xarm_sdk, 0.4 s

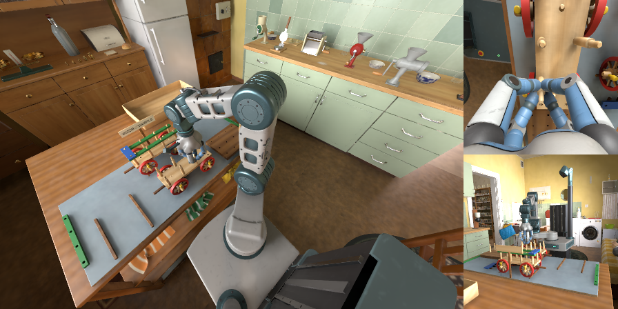R 435 -33 923, 1 -1 -100, 79 -61 1, 7, tips 0 -12 156, 13 0 156, 0 14 156, -13 0 156. Base. Camera -3 114 1490, 47 -40 -79, -65 -76 0
arm.set_servo_cartesian([435.2, -32.9, 923.2, 179.4, 0.2, 52.5])
arm.set_gripper_position(36)
arm.move_thumb(0.0, -12.1, 156.2)
arm.move_index(13.0, 0.0, 156.1)
arm.move_middle(0.0, 13.7, 156.2)
arm.move_ring(-12.9, 0.0, 156.5)
base.move(0.0, 0.0, 0.0)

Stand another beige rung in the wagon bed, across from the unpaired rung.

arm.set_servo_cartesian([435.2, -32.7, 919.5, 179.4, 0.1, 52.5])
arm.set_gripper_position(62)
arm.move_thumb(0.0, -15.6, 156.3)
arm.move_index(16.4, 0.0, 156.3)
arm.move_middle(0.0, 17.0, 156.3)
arm.move_ring(-16.2, 0.0, 156.6)
